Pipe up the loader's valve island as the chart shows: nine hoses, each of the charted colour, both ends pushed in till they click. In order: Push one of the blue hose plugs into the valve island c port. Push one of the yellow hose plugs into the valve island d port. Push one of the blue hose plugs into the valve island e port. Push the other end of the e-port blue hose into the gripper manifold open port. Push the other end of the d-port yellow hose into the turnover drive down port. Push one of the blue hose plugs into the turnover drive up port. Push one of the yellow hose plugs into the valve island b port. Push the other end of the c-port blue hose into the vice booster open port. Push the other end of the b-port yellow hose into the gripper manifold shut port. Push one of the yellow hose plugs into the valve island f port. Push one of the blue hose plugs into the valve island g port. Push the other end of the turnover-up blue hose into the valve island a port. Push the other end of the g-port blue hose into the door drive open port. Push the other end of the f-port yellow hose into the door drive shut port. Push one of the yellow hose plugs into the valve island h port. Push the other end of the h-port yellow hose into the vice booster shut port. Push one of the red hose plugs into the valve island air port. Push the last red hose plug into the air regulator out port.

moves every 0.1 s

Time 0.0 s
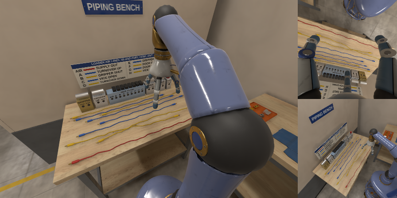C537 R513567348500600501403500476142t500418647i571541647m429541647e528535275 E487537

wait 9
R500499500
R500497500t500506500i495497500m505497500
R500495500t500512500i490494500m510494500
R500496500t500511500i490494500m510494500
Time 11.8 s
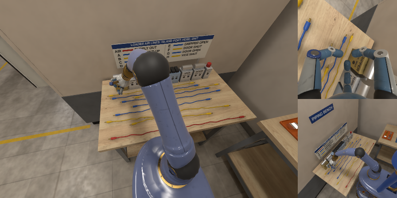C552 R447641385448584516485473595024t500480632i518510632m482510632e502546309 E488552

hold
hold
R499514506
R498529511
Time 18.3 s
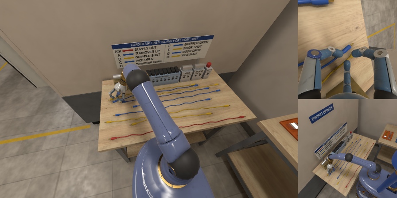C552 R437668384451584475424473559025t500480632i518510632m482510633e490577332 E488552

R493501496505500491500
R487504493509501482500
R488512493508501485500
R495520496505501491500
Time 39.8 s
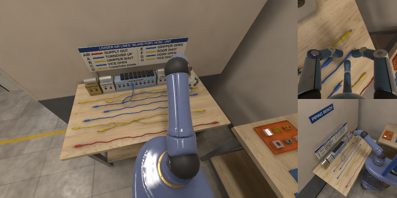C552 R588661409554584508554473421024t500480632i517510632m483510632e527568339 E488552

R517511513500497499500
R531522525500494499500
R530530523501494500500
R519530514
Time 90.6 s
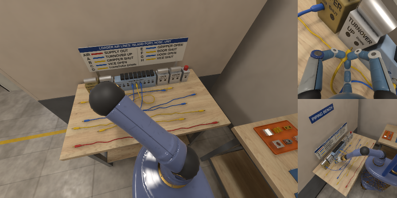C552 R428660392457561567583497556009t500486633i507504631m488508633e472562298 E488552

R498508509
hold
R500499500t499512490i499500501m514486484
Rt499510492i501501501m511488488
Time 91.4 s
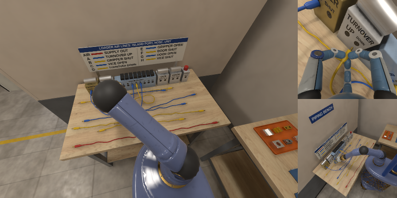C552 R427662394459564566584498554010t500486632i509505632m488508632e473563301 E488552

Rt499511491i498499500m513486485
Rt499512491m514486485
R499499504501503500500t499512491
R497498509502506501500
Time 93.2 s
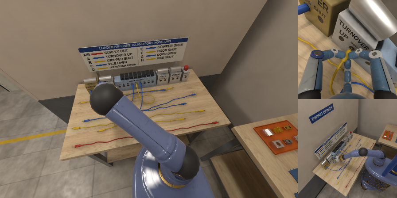C552 R426661399463562569587497549010t500486632i509505632m488508632e470566301 E488552

Rt499513490i497498499m515485483
R500501501502502501500t499515488i494497496m517484480
R499503501511505502500t499516487i493496495m518483479
R499503501520508502500t499515488i493496496m517483480
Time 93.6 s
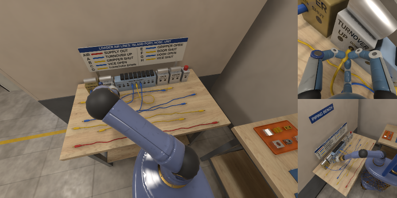C552 R426662399464557574589496546010t500486632i509505631m488508632e464570296 E488552

R499500501524510503500t499515489e450569440
R499497502521509503500m517483480
R499497503508503501500
R500498503497499500500t499515488i495498497m516484481
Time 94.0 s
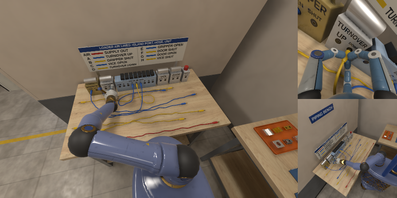C552 R425661400471536588593489535009t500486632i508504631m488507632e451590280 E488552

Rt499514489i496498498m516484482
hold
Rt499514489i497499499
hold
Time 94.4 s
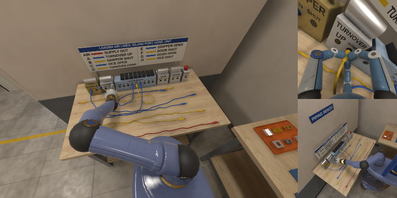C552 R425661400470539587593490537009t500486632i508504631m488507632e452587282 E488552

Rt499517486i495497497m518482479
R500499502t499518485i494497496m519482477
R500499504t499517486m518482478
R500499507t499516486
R499499509t499516486
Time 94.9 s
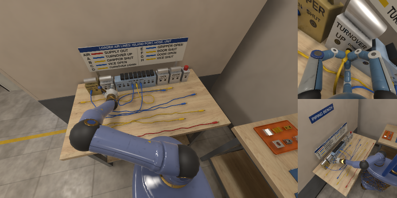C552 R425661401470539587593490537009t500486632i507504631m488507632e452587283 E488552

R499499510500500500500t499516486i495497497
R499500511t499517487
R499500509
R499499506t500516489i485491485m521489483
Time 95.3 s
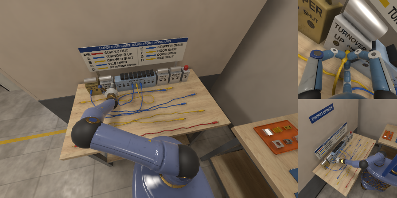C552 R425661403470540587592490537009t500486632i507504630m487507631e452587284 E488552

R501499500
R502499496
Ri486492487
Re498502496
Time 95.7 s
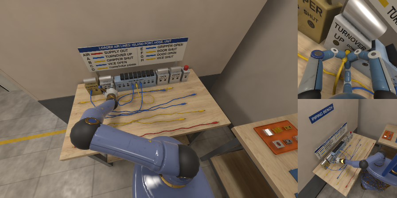C552 R425661402470539587592490537008t500486633i506504629m488508632e453587283 E488552

R501500498t500516487i487493488m520487481
hold
Rt500511492i491495493m514491488
Rt500503499i498499499m504497498
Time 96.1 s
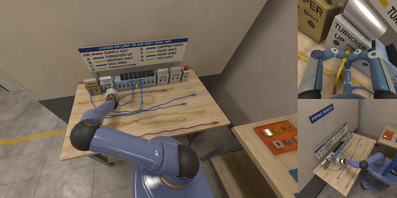C552 R425661402470539587593490537008t500486633i506504629m488508633e452588282 E488552

R502499496t500499500i501500500m499500500
R503498493t500498500i501501500m499500500
R504496491t500498499i503502500m498500499
R507490490t500497499i503502500m497501499
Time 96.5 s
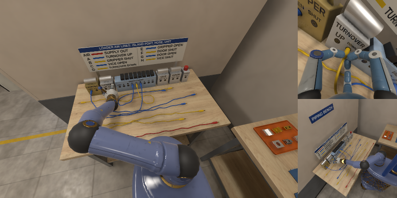C552 R426660399470539587593490537010t500484633i507504628m487508633e452586281 E488552

R509481488500497498500t500495500i507504502m495503500
R508471483499489494500t500496500i508504503m497502500
R506467478499480490500i507504503m498501500e533443507
R505473477499472487500e540445517
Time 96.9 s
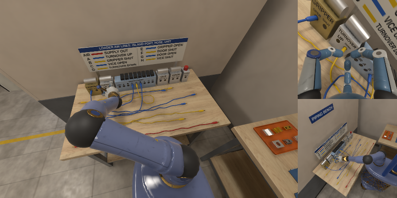C552 R429649392460542581585483550022t500480633i515508631m483510632e461569280 E488552

R505483478498467485500e544452525
R504491480497466485500i501501501e543463528
R503496480497466485500e538473528
R504501481498466484500i501500501e530482525
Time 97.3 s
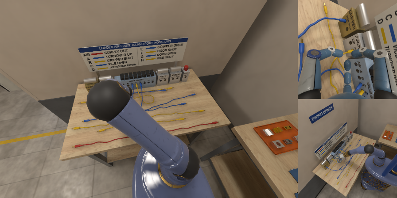C552 R430645381436557551540468586024t500480633i517510632m483510632e477553290 E488552

R504504482498465484500e521492523
R504508483497465484500e510501520
R505513484497466484500
R505517486498467485500
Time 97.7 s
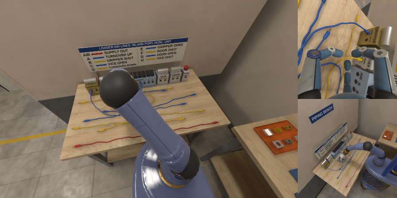C552 R432649373434572521492465593024t500480633i517510633m483510632e482552298 E488552

R504520488498470486500
R503523491498476488500
R502522494499483491500
R501513497499491496500
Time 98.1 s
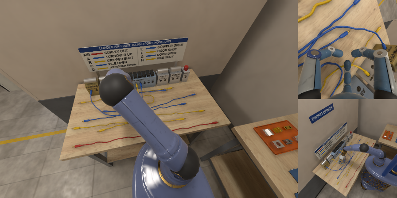C552 R434658368445583497454472584024t500480633i517510633m483510632e478559304 E488552

hold
hold
hold
R493500496502487495500t500496500i504502500m496502500
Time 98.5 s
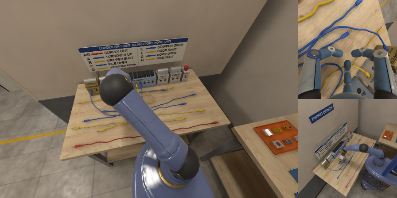C552 R434659368445584495451473583024t500480633i517510633m483510632e477560305 E488552

R487501491504474490500t500495500i505503500m495502500
R483508488505469488500
R484516488504470489500
R488526491503476491500
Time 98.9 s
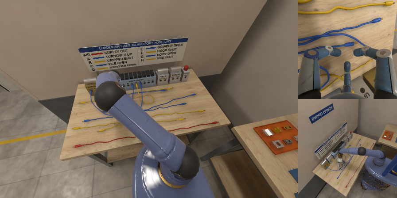C552 R427664363467592481415480549035t500475633i522512633m478512632e471568305 E488552

R492532494502484494500
R489523491502493497500
R485510488501498499500
R487505489
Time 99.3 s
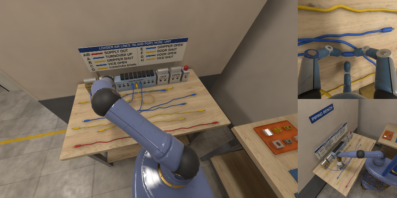C552 R422673359474594479410483539035t500475633i522513633m478512632e466576305 E488552

R492506495
R496505503
R499502510
R500500514
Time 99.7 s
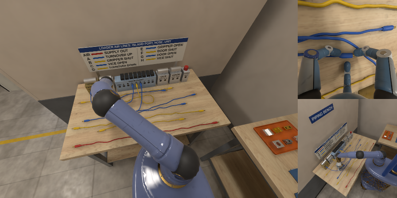C552 R420675361474594479410484540035t500475633i522513633m478512632e465578306 E488552

R501499514
R500499513
R500499513500501501500
R500500509500507502500
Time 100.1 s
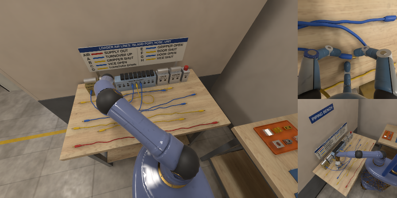C552 R420675366473594479411483541035t500475633i522513633m478512632e465582310 E488552

R501500503500514504500
R501500500499516505500
R501500500499516504500
R501500501499516504500
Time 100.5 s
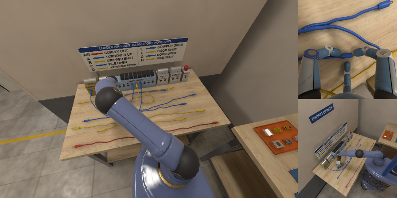C552 R420675367463592486424478561035t500475633i522513633m478512632e466578309 E488552

R501499500499516504500
R501499500499516504500
R500500500500516504500
R500500500500516504500
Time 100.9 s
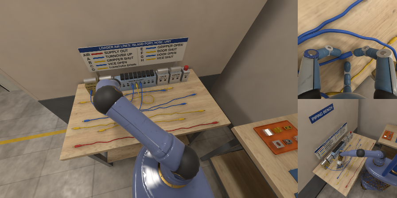C552 R420675367454589495443475578035t500475633i522513633m478512632e467573306 E488552

R501500500499516504500
R501500501499516504500
R500500500499516504500e499494491
R500499500500516504500
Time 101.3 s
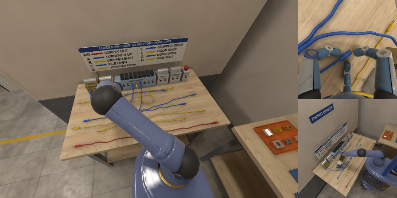C552 R420675368449586504463474589035t500475633i522513633m478512632e468570303 E488552

R500500500500515504500
R500500499500509503500
R500500498500503501500
hold
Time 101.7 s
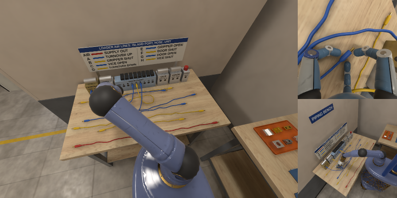C552 R420675367447584512477473593035t500475633i522513633m478513632e468568301 E488552

hold
hold
R501502500500499500500
R501504500500498500500t500504500i497499500m502499501
R501504500t500506500i495498500m504498501
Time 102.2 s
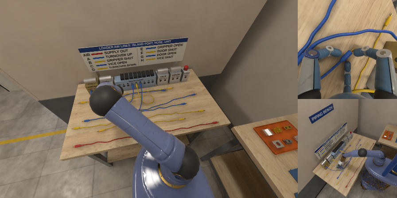C552 R420675367447584511475473593032t500477632i521512633m480513632e468568302 E488552

R500504500500499500500
Rt500504500i496497500m504497500
Rt500503500i496497500m504497500
Rt500503500i496497500m504497500
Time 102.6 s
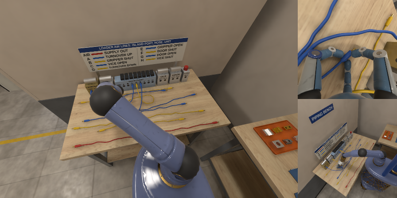C552 R420675367447584510475473593022t500481632i516509633m484510632e468569302 E488552

Rt500503500i495497500m504497500
Rt500504500i499500500m503497500
Rt500504500m504497500
Rt500499500i499500500m500499500
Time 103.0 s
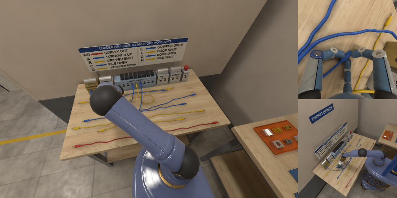C552 R420675367447584510475472593015t500485633i515509633m488508633e468569302 E488552

Rt500501499i494496497m504497497
Rt500502498
R500501500
R501496500501500503500i496498499
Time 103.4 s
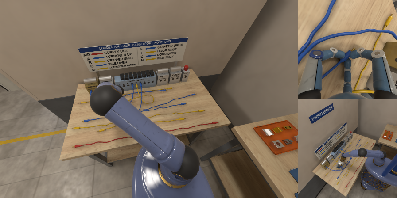C552 R420675367446584511475472593013t500485632i512507631m488508632e468569302 E488552

R501490499501500508500
R500483499502500511500t500503498m505496496
R501480500502500512500t500504498i498499500m505495496
R501486500501500508500t500505498m506494496
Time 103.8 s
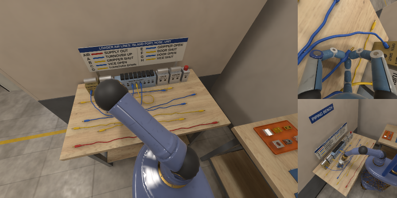C552 R420668367434574513480466592011t500485632i511506631m489508632e473564303 E488552

Rt500505497i497499499m506494495
Rt500506496i497498498m507493494
Ri496498498m508493493
R500496499501500501500
